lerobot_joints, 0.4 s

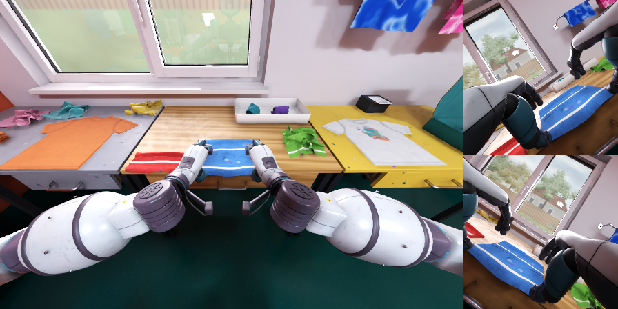R joints 81 50 -67 140 -12 -75 75, 665 -74 819, 63 11 -77, 76 12 64, 66, tips 21 15 153, 30 101 155, 5 101 155. L joints 75 52 -61 141 -11 -72 71, 665 96 818, 63 -10 -77, -76 13 -64, 65, tips 21 -15 153, 30 -101 155, 6 -101 155. Torso joints 266. Base. Head 0 42. Camera 265 0 1221, 74 0 -67, 0 -100 0
{"right_j1.pos": 80.8, "right_j2.pos": 50.5, "right_j3.pos": -67.1, "right_j4.pos": 140.1, "right_j5.pos": -12.1, "right_j6.pos": -74.8, "right_j7.pos": 74.6, "right_grip.pos": 55, "right_thumb_x.pos": 21.4, "right_thumb_y.pos": 14.9, "right_thumb_z.pos": 153.4, "right_index_x.pos": 30.0, "right_index_y.pos": 101.2, "right_index_z.pos": 154.8, "right_middle_x.pos": 5.4, "right_middle_y.pos": 101.4, "right_middle_z.pos": 154.6, "left_j1.pos": 75.3, "left_j2.pos": 52.1, "left_j3.pos": -60.6, "left_j4.pos": 140.7, "left_j5.pos": -10.9, "left_j6.pos": -72.1, "left_j7.pos": 70.8, "left_grip.pos": 55, "left_thumb_x.pos": 21.0, "left_thumb_y.pos": -15.4, "left_thumb_z.pos": 153.0, "left_index_x.pos": 29.9, "left_index_y.pos": -100.9, "left_index_z.pos": 154.9, "left_middle_x.pos": 5.9, "left_middle_y.pos": -101.3, "left_middle_z.pos": 154.5, "t1.pos": 265.6, "forward.pos": 0.0, "left.pos": 0.0, "turn_left.pos": 0.0, "pan.pos": 0.1, "tilt.pos": 41.9}

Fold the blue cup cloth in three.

{"right_j1.pos": 71.7, "right_j2.pos": 51.1, "right_j3.pos": -71.4, "right_j4.pos": 136.7, "right_j5.pos": -35.4, "right_j6.pos": -68.9, "right_j7.pos": 83.5, "right_grip.pos": 56, "right_thumb_x.pos": 21.5, "right_thumb_y.pos": 14.8, "right_thumb_z.pos": 153.4, "right_index_x.pos": 30.0, "right_index_y.pos": 101.4, "right_index_z.pos": 154.9, "right_middle_x.pos": 5.5, "right_middle_y.pos": 101.5, "right_middle_z.pos": 154.5, "left_j1.pos": 65.5, "left_j2.pos": 52.5, "left_j3.pos": -64.1, "left_j4.pos": 137.3, "left_j5.pos": -34.6, "left_j6.pos": -65.3, "left_j7.pos": 80.0, "left_grip.pos": 55, "left_thumb_x.pos": 21.1, "left_thumb_y.pos": -15.1, "left_thumb_z.pos": 153.0, "left_index_x.pos": 29.8, "left_index_y.pos": -101.2, "left_index_z.pos": 154.9, "left_middle_x.pos": 5.9, "left_middle_y.pos": -101.7, "left_middle_z.pos": 154.5, "t1.pos": 265.0, "forward.pos": 0.0, "left.pos": 0.1, "turn_left.pos": 0.0, "pan.pos": 0.0, "tilt.pos": 42.0}
